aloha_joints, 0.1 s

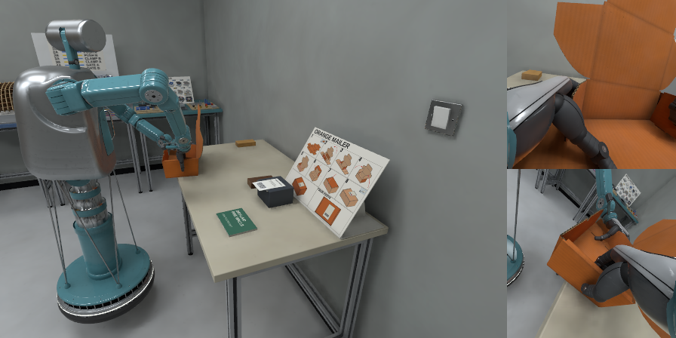R joints 111 21 -147 99 -7 10 93, 444 -86 825, 0 -2 -100, 13 99 -2, 15, tips 16 35 123, 21 65 125, 4 66 124. L joints 40 43 -72 83 46 16 62, 521 103 810, 16 -87 -47, -95 -2 -30, 96, tips 12 37 105, 22 -83 126, 3 -73 127. Torso joints 299. Base. Camera 309 -1383 1366, 33 86 -40, 93 -36 1
[0.697, 0.745, -1.253, 1.444, 0.798, 0.274, 1.085, 1.00, 0.012, 0.037, 0.105, 0.022, -0.083, 0.126, 0.003, -0.073, 0.127, 1.930, 0.374, -2.560, 1.722, -0.127, 0.171, 1.621, 0.16, 0.016, 0.035, 0.123, 0.021, 0.065, 0.125, 0.004, 0.066, 0.124, 0.299, 0.000, 0.000, 0.000]

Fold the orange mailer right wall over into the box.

[0.699, 0.737, -1.277, 1.415, 0.771, 0.315, 1.080, 0.89, 0.003, 0.035, 0.105, 0.022, -0.081, 0.126, 0.004, -0.066, 0.123, 1.928, 0.379, -2.562, 1.727, -0.125, 0.162, 1.621, 0.00, 0.017, 0.052, 0.117, 0.020, 0.050, 0.121, 0.004, 0.062, 0.123, 0.299, 0.000, 0.000, 0.000]
